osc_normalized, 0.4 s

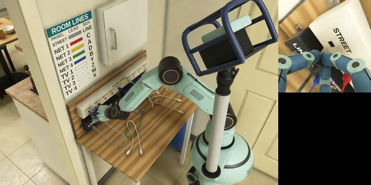R 619 289 212, 84 -1 -54, 24 -88 40, 6, tips 0 -15 145, 3 1 145, -12 8 146. Base. Camera -186 913 1200, 46 -61 -64, -80 -60 -1

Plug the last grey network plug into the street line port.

[0.022, 0.003, 0.000, 0.000, 0.000, 0.000, 1.00, 0.000, -0.022, 0.016, 0.017, 0.012, 0.012, -0.019, 0.013, 0.018, 0.000, 0.000, 0.000]
